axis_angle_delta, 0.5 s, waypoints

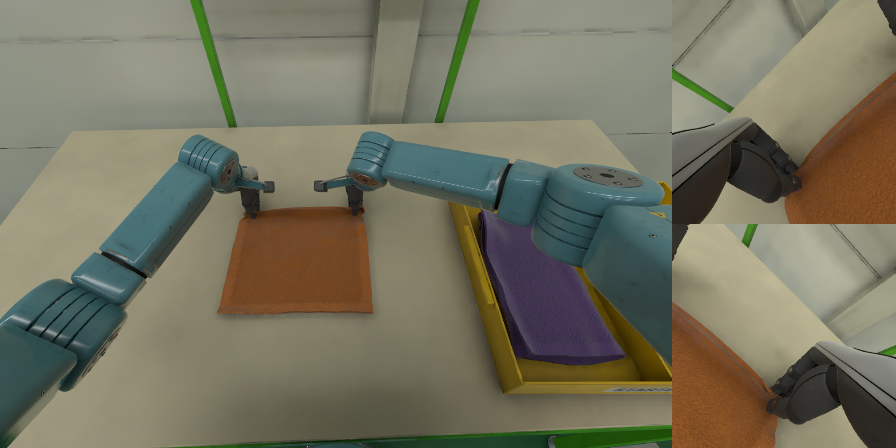R 611 -88 16, -10 1 -100, 99 -7 -10, 2, tips 16 34 125, 22 51 126, 4 50 125. L 624 136 15, -11 1 -99, -99 6 11, 3, tips 16 -33 125, 21 -50 125, 4 -51 125. Base. Head -5 52. Camera 143 -6 554, 62 -5 -79, -8 -100 0

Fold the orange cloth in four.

right position: -1.0 0.0 1.1; rotation: -0.08 -1.00 0.03 1.9; gripper: 0.0; thumb: 0.1 1.9 -0.6; index: -0.2 -1.3 -0.6; middle: 0.0 -0.6 -0.3
left position: -0.9 0.1 1.3; rotation: -0.10 -0.99 -0.09 2.0; gripper: 0.0; thumb: 0.1 -1.8 -0.6; index: -0.1 1.1 -0.5; middle: 0.0 0.5 -0.3
base: 0.0 0.0 0.0
head: 0.1 0.0
